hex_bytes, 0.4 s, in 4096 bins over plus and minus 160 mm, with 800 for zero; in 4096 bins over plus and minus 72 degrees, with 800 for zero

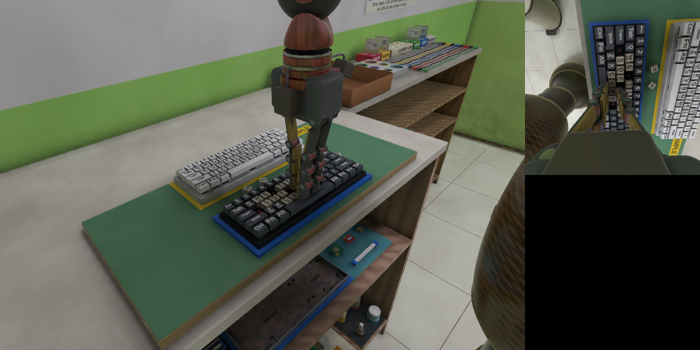R 55 293 431, 0 100 0, -67 0 74, 17. Camera 364, -2 54 84, 100 3 0

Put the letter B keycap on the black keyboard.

80A7F87D98047FD800FFF
